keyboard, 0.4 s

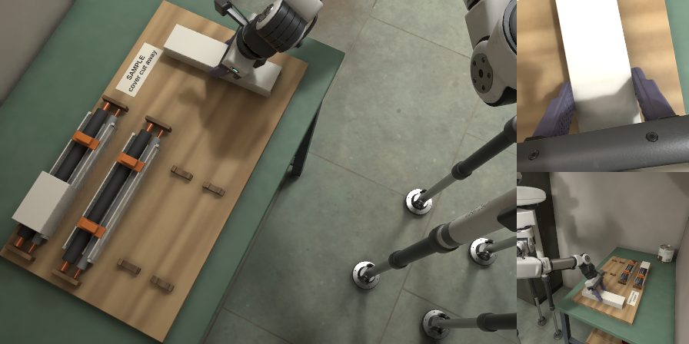R -71 916 524, -49 85 22, 42 0 91, 59. Base. Camera 961, 0 96 29, 100 0 0

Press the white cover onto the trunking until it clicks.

> a27 r28 s38 q12 x6
